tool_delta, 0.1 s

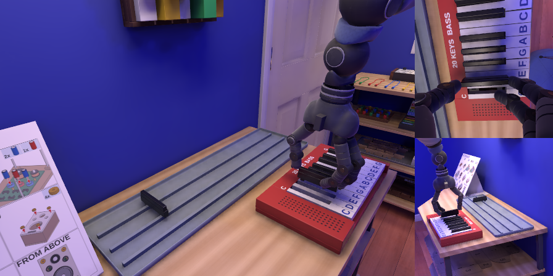R 245 347 529, -4 100 5, 63 6 -78, 73, tips 0 -54 177, 15 53 178, -15 31 177. Base. Camera 438, -1 43 90, 100 3 0

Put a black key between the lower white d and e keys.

R495501502503500501485t500511499i500484499m500500500 B500500500
